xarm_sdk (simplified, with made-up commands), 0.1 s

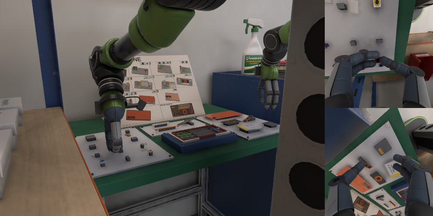R 298 -291 87, 0 0 -100, -87 50 0, 65, tips 0 -42 146, 12 40 147, -12 40 147. L 267 283 30, -5 1 -100, -99 16 5, 3, tips 0 10 129, 12 -7 130, -12 -13 131. Base. Camera -282 428 271, 87 -44 -23, -46 -89 -2
right.set_servo_cartesian([297.6, -291.3, 86.8, -179.9, 0.1, -120.0])
right.set_gripper_position(438)
right.move_thumb(0.0, -41.8, 145.5)
right.move_index(11.5, 40.3, 146.7)
right.move_middle(-11.5, 40.2, 146.7)
left.set_servo_cartesian([266.6, 282.8, 30.4, 177.1, 0.3, -99.3])
left.set_gripper_position(20)
left.move_thumb(0.0, 10.0, 128.7)
left.move_index(11.5, -7.3, 129.8)
left.move_middle(-11.5, -13.0, 131.0)
base.move(0.0, 0.0, 0.0)

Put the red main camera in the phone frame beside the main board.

right.set_servo_cartesian([297.5, -291.4, 86.8, -179.9, 0.1, -120.0])
right.set_gripper_position(440)
right.move_thumb(0.0, -42.1, 145.6)
right.move_index(11.5, 40.1, 146.7)
right.move_middle(-11.5, 40.4, 146.4)
left.set_servo_cartesian([266.8, 276.0, 37.1, 179.5, 1.4, -99.3])
left.set_gripper_position(0)
left.move_thumb(0.0, 7.7, 128.1)
left.move_index(11.5, -7.8, 129.9)
left.move_middle(-11.5, -9.8, 129.6)
